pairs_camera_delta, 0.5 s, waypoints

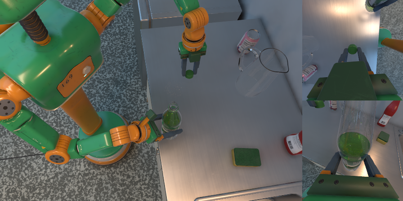R 83 83 778, 76 -10 64, 45 78 -42, 59. L 139 -105 784, 7 51 85, -99 17 -1, 30. Camera 841, 3 -39 -92

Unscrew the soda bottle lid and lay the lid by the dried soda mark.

R: position x=-9 y=+45 z=-1 rotation rx=+4.7 ry=+0.1 rz=+6.5 grip=-10 | L: position x=+7 y=+37 z=+109 rotation rx=+1.9 ry=-1.7 rz=-1.6 grip=-30
